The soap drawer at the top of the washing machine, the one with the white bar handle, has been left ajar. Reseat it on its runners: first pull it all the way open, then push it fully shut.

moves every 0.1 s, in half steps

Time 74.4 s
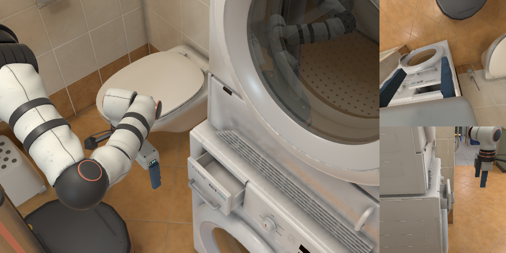C550 R456722406500600500435500576096e449648344

R499500503
R500502504502502499500
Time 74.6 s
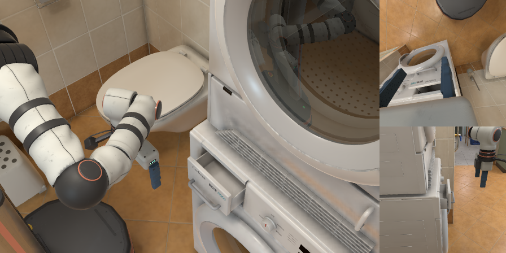C550 R456722406500600500435500576096e449648344

R505510511505508497500
R515520522515516495500
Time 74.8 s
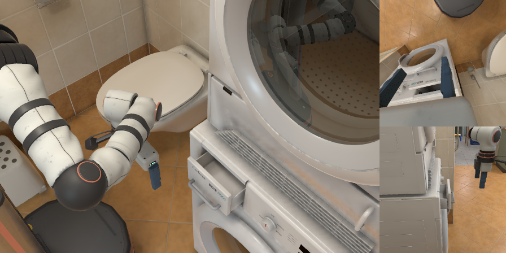C550 R457724408501600504438498579096e449648344

R527532534525528493500
R536542540533538489500
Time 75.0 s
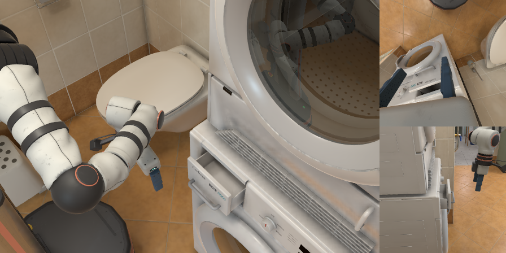C550 R460728411505599514448491585096e447650343

R545546541540546486500
R549546535546550485500
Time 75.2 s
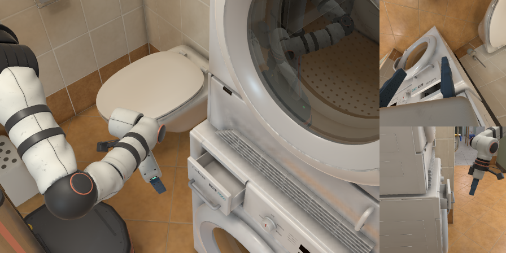C550 R465733416514595528463479590096e443654342

R549544526549552486500
R547538511551550485500
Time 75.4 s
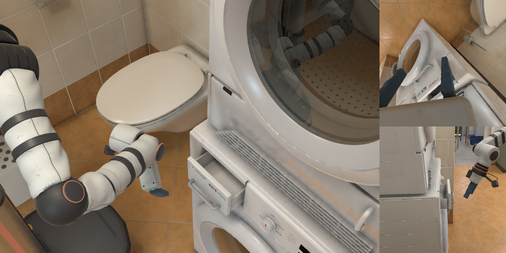C550 R471738418525588541479463591096e439657341

R538530496549546486500
R524524485545540488500
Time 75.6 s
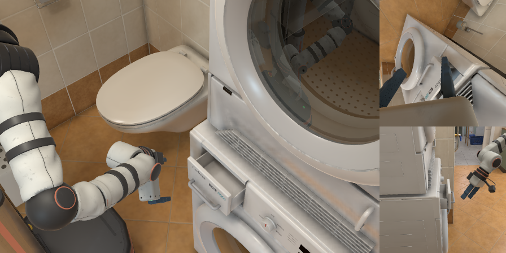C550 R475741417536578551491448585096e434659340

R512520479540534490500
R503514479534526493500
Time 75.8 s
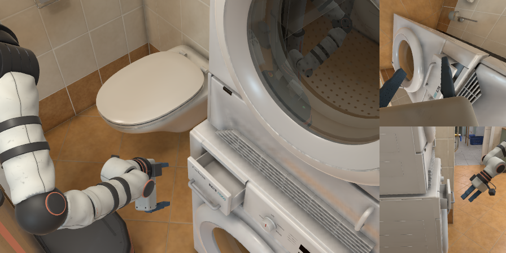C550 R475743414545569557499436577096e430660339

R497510479526518495500
R495506485516512497500
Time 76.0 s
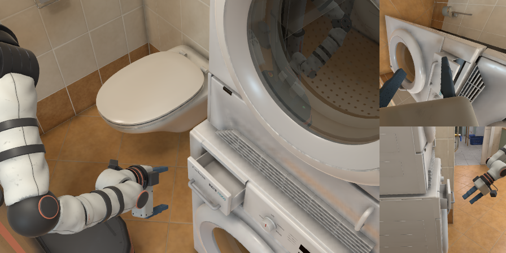C550 R475743412549562561502429571096e426661338

R497502493508506498500
hold
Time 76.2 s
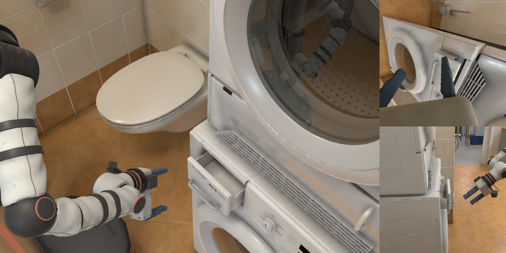C550 R475744411551561561503428569096e425662338

hold
hold
R498500501500500500500
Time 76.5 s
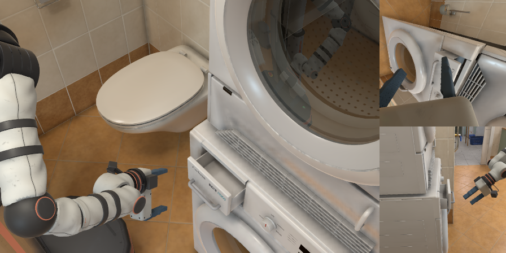C550 R475744411551561561503428569096e425662338

R501498497504504498460
R509494487510518498460
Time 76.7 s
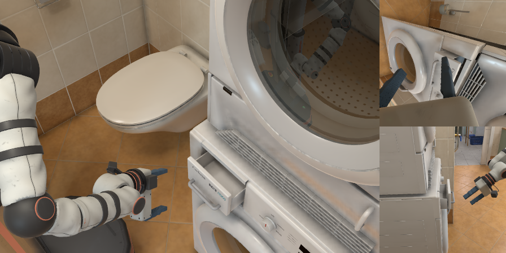C550 R475744411552560561503427568096e424662338

R520492473519536493460
R535496462528554489500
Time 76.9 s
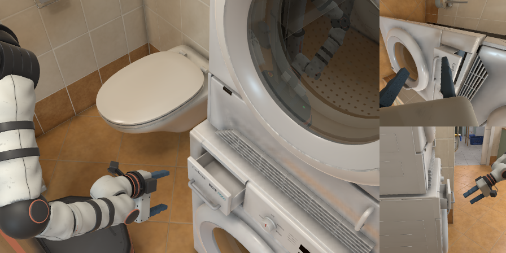C550 R477743408560555558510422562076e420664338

R545500459533564487464
R547508469533564487500
